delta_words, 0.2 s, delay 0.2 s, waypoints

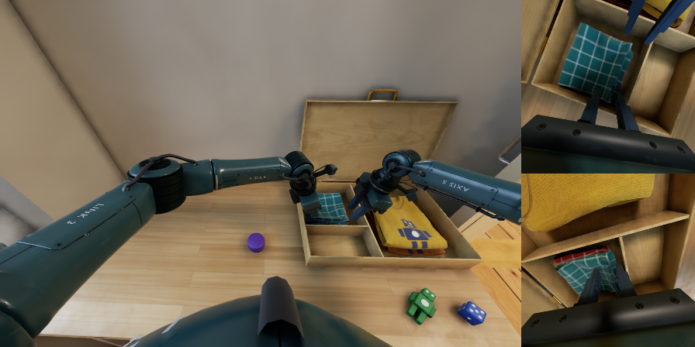R 292 495 374, -22 97 5, -7 4 -100, 28. L 164 495 385, 36 93 12, 13 7 -99, 28. Base. Head 4 42. Camera 1321, 0 67 74, 100 0 0

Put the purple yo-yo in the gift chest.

R right 7 up 40 near 7 tipaway 0 open 6 L left 19 up 41 near 4 tipaway 0 open 6 B500500500 E495500
